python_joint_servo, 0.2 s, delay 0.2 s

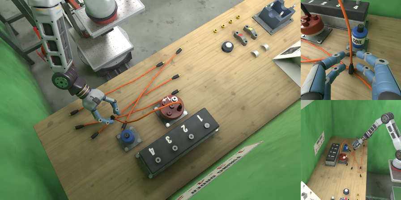R joints 40 36 114 88 40 -46, 849 -260 72, 69 26 -67, 35 -94 0, 26, tips 18 -21 147, 18 22 147, -18 22 147, -18 -21 147. Torso joints 394. Base. Camera 1145 -248 926, -29 18 -94, 56 83 -2
arm.servo_j([0.700, 0.625, 1.984, 1.529, 0.703, -0.811])
arm.gripper.move(0.026)
arm.move_thumb(0.018, -0.021, 0.147)
arm.move_index(0.018, 0.022, 0.147)
arm.move_middle(-0.018, 0.022, 0.147)
arm.move_ring(-0.018, -0.021, 0.147)
torso.move(0.394)
base.move(0.000, 0.000, 0.000)

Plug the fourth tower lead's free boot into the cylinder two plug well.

arm.servo_j([0.671, 0.654, 1.972, 1.587, 0.676, -0.838])
arm.gripper.move(0.001)
arm.move_thumb(0.018, -0.010, 0.145)
arm.move_index(0.018, 0.010, 0.144)
arm.move_middle(-0.018, 0.010, 0.144)
arm.move_ring(-0.018, -0.009, 0.144)
